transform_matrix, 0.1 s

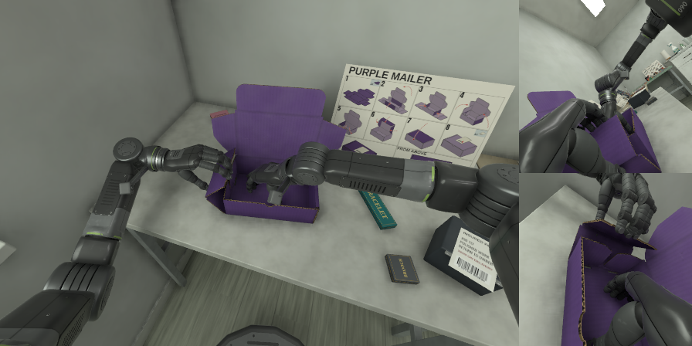R 490 13 19, 2 2 -100, 58 82 3, 80, tips 16 -1 125, 21 94 125, 4 93 125, -12 95 122, -27 95 107. L 475 132 101, -4 -74 -67, 4 67 -74, 73, tips 16 1 125, 21 -86 126, 4 -87 125, -12 -84 121, -28 -87 109. Base. Head 3 44. Camera 110 5 545, 67 4 -74, 5 -100 0
right matrix: -0.818 0.575 0.018 0.490 0.576 0.818 0.018 0.013 -0.004 0.025 -1.000 0.019; gripper: 0.080; thumb: 0.016 -0.001 0.125; index: 0.021 0.094 0.125; middle: 0.004 0.093 0.125; ring: -0.012 0.095 0.122; little: -0.027 0.095 0.107
left matrix: -0.998 0.036 -0.043 0.475 0.056 0.673 -0.737 0.132 0.002 -0.738 -0.674 0.101; gripper: 0.073; thumb: 0.016 0.001 0.125; index: 0.021 -0.086 0.126; middle: 0.004 -0.087 0.125; ring: -0.012 -0.084 0.121; little: -0.028 -0.087 0.109
base: 0.000 0.000 0.000
head: 0.052 0.768

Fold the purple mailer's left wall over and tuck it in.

right matrix: -0.818 0.575 0.015 0.489 0.575 0.818 0.016 0.013 -0.003 0.022 -1.000 0.017; gripper: 0.079; thumb: 0.016 0.000 0.125; middle: 0.004 0.095 0.126; little: -0.028 0.096 0.107
left matrix: -0.998 0.036 -0.043 0.476 0.056 0.669 -0.741 0.133 0.002 -0.742 -0.670 0.100; gripper: 0.058; thumb: 0.017 -0.034 0.123; index: 0.020 -0.069 0.124; middle: 0.004 -0.077 0.123; ring: -0.012 -0.082 0.121
